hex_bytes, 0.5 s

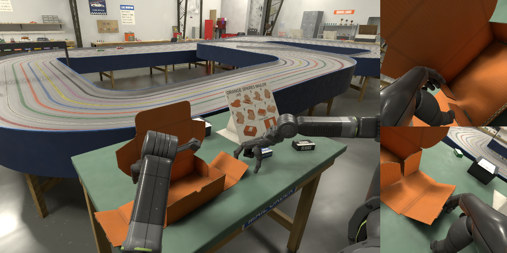R 228 516 758, -16 97 -18, -76 0 65, 67, tips 15 6 124, 23 87 125, 6 90 125, -10 40 66, -21 39 59. L -102 447 534, 0 100 0, 49 0 -87, 59, tips 14 -13 124, 21 -88 125, 4 -86 125, -13 -89 122, -28 -91 109. Base. Camera 534, 0 42 91, 100 -1 0

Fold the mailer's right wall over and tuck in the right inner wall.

A0486758A8097C15E84A48008008008008008008008008008008008008008008008008008008008008004E5800800800800800800800800800800800800800800800800800800
